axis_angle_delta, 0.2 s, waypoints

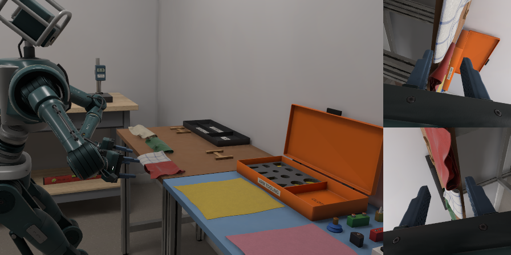R 378 -143 28, 93 25 -25, -26 -3 -97, 52. L 396 15 27, 93 -27 -24, 23 -4 97, 41. Base. Camera 11 -1525 526, 39 89 -23, 92 -39 3

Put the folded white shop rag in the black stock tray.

right position: -0.1 0.0 -1.8; rotation: -0.02 -1.00 0.00 6.5
left position: -0.3 0.0 -1.8; rotation: -0.05 -1.00 -0.08 6.4
base: 0.0 0.0 0.0
